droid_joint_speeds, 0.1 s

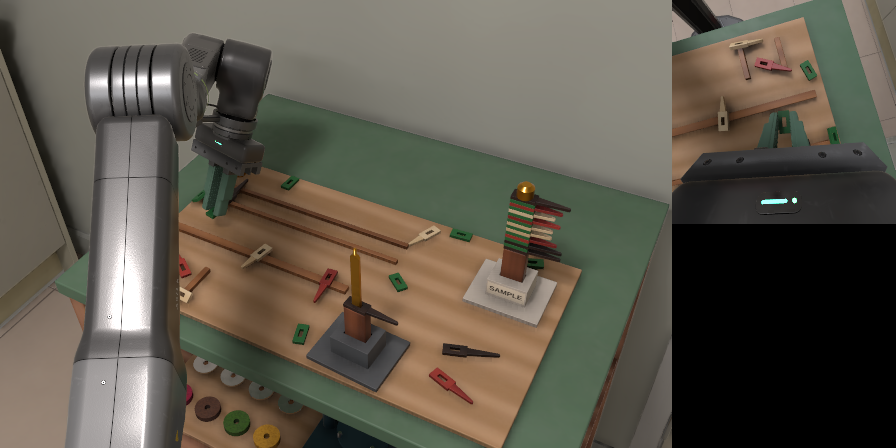R joints -19 67 38 18 96 39, 655 210 877, -43 17 -89, 37 93 0, 16. Torso joints 447. Base. Camera -165 -300 1655, 70 26 -66, 31 -95 -4

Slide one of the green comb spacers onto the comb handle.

[0.34, -0.68, 0.93, 0.23, -0.42, 0.52, 1.00, -0.001, 0.000, 0.000, 0.00]
